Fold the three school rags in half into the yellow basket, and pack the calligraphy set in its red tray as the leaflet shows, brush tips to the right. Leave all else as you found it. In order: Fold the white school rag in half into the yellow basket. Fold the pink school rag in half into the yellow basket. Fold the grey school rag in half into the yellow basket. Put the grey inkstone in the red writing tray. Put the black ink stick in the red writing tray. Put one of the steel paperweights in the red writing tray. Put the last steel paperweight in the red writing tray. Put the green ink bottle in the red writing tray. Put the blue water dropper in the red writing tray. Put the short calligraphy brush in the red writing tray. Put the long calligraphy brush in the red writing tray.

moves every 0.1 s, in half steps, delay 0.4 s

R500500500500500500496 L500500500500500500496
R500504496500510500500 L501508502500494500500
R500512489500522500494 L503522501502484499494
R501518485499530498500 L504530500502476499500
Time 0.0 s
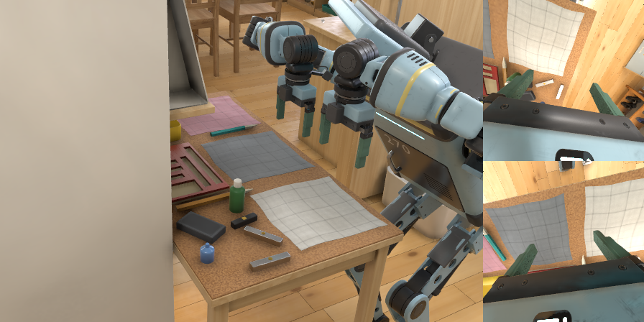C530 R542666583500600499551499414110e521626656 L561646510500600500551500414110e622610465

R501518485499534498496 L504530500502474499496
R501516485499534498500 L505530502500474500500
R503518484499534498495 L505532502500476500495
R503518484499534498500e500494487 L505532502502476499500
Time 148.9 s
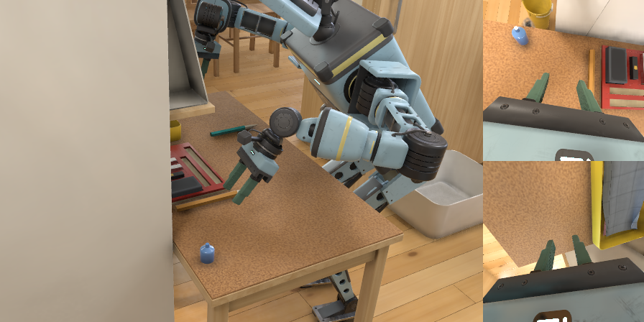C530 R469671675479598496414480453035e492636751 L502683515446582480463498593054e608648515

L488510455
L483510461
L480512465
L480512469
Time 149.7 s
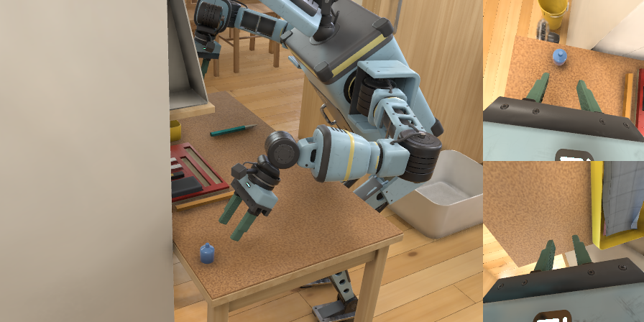C530 R469671675479598497414480453035e492636751 L499689491450584478458499591054e602648515

hold
hold
L486510490500500500497
L475522484
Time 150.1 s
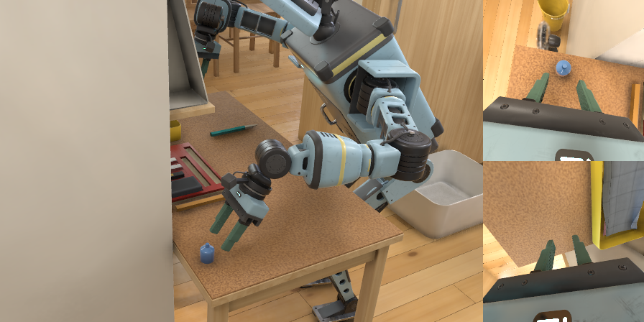C530 R469671675479598497414480453035e492635751 L495690487450584478458499591054e598648515

L473524484
L478520487500500500497
L481514490
L485512493
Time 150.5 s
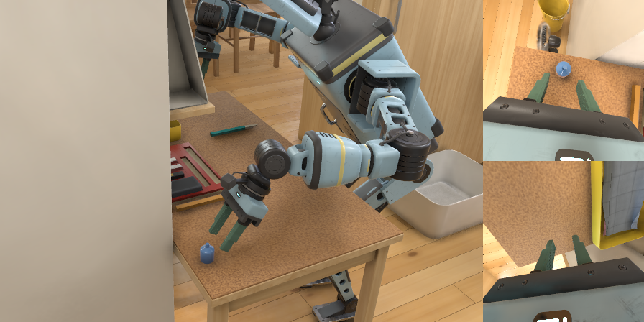C530 R469671675479598497414480453035e492635751 L493692485450584478458499591051e595648515

L490510495
L495508498
L497502499
L497500499500500500497
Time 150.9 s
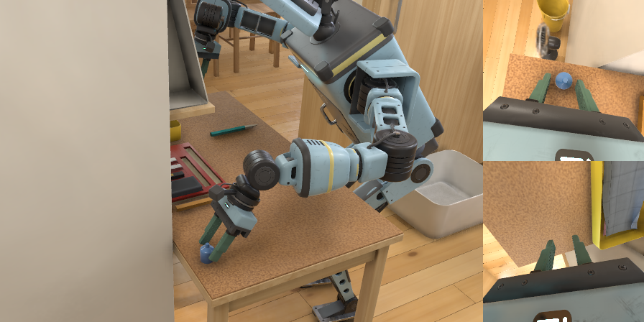C530 R469671675479598497414480453035e492635751 L488696483450584478458499591048e590649516

hold
hold
hold
L502500499500500500497
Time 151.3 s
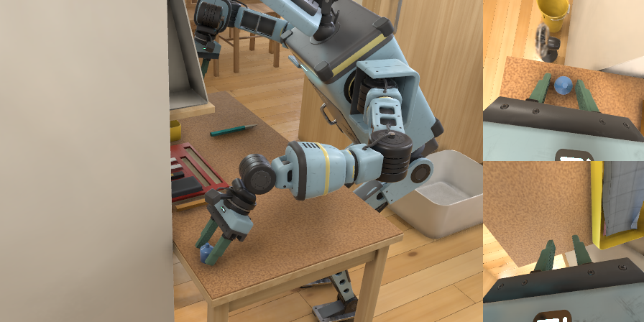C530 R469671675479598497414480453035e492635751 L487697482451584478458499591048e589649516

hold
L500500500500500500497
hold
L501500502500500500497
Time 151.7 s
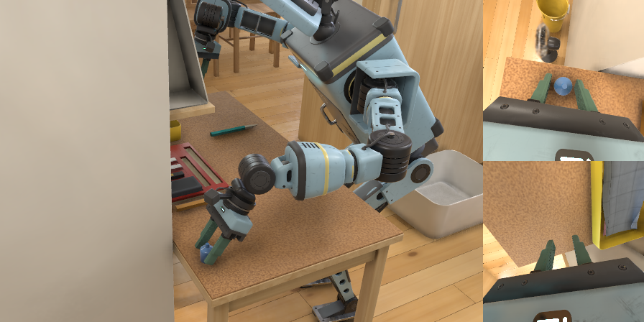C530 R469671675479598497414480453035e492635751 L487697482451584478458499591042e589649516

hold
L500500500500500500497
hold
L498500501500500500497
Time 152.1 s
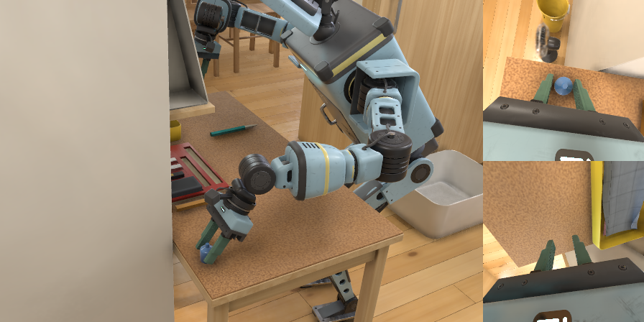C530 R469671675479598497414480453035e492635751 L487697482451584478458499591036e589649516

L500500500
L500500500500500500497
hold
hold
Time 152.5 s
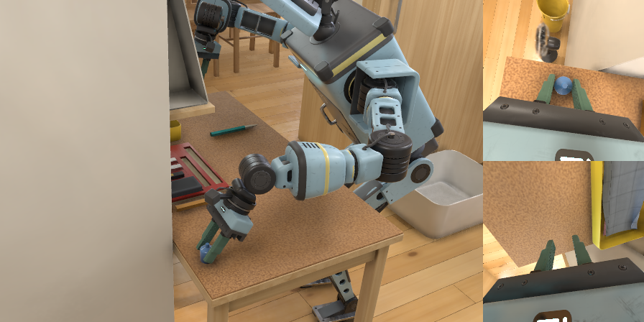C530 R469671675479598497414480453035e492635751 L487697482451584478458499591031e589649516

L500500500500500500497
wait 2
L503488501
L503476503
L504472505
L507476506
L509480507
L509482512
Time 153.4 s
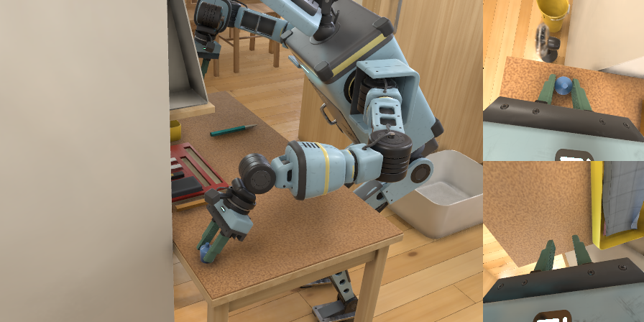C530 R469671675479598497414480453035e492635751 L487696482450584478458499591031e590649516

L511484519
L514488531
L514490548
L515490563
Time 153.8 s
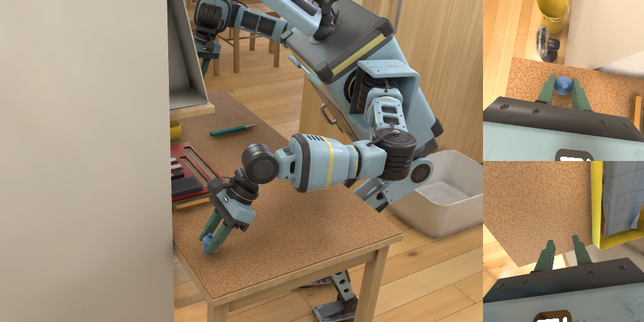C530 R469671675479598497414480453035e492635751 L489690484450584478458499591031e592648516

L514492578
L512492585
L508494591e506492498
L504496590e496490500
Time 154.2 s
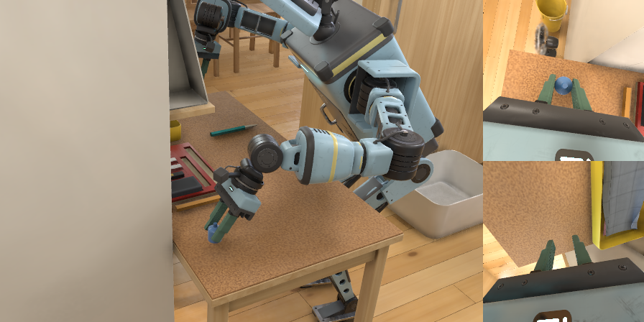C530 R469671675479598497414480453035e492635751 L492688493450584478458499591031e597647515

L496496587
L490498583
L483498579
L474500580
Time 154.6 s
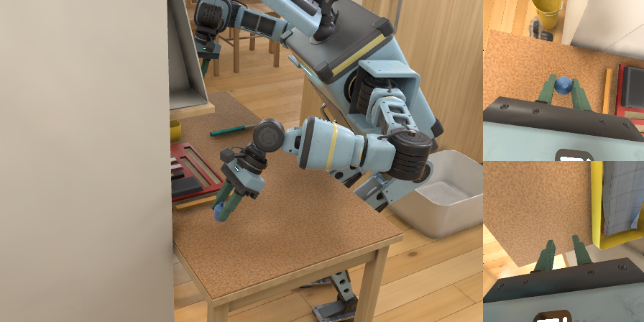C530 R469672675479598497414480453035e492636751 L494686511450584478458499591031e598646515

L469502582
L466502585499502498500e434486512
Re501496502 L463500589
L461500589
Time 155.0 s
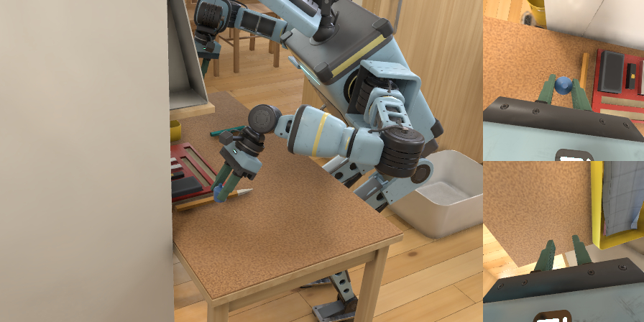C530 R469671675479598497414480453035e492636751 L490686532450584478458499591031e590646516

L458500588
L459502584500502500500
L457500580
L458502577
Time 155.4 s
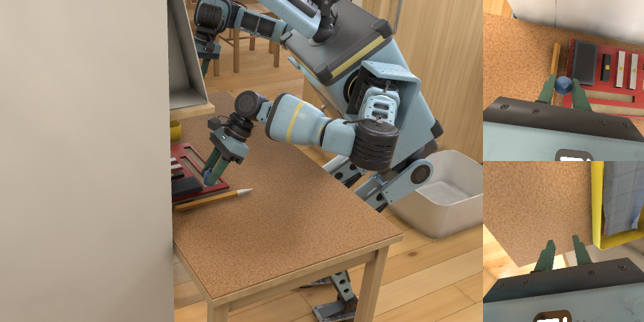C530 R468671675479598496414480453035e492635751 L483686549451584478459500591031e574642520

L457502574501502502500
L454502571e435494548
L449504568e433494555
L448504566e436498558
